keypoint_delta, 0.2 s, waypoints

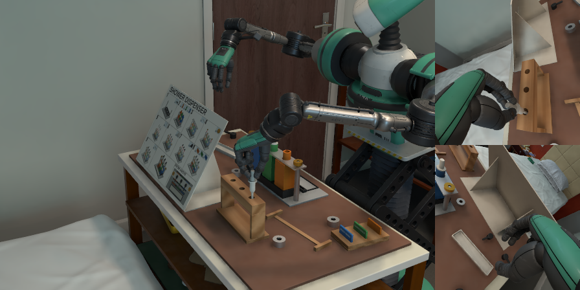R 15 572 1826, 0 100 0, -54 0 -84, 37, tips 15 21 124, 24 73 125, 6 73 125, -10 40 67, -21 39 60. L 84 615 1235, -1 100 0, 82 0 -57, 3, tips 15 -36 124, 24 -54 125, 6 -54 125, -10 -41 58, -21 -40 52. Base. Camera 1627, 0 40 92, 100 1 0

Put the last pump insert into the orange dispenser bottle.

R500500500497500497502500504t500500500i500500499m500499500r499500500l499500500 L500445502496499502504499497t501490496i498506498m500506498r499499499l500500500 B500500500
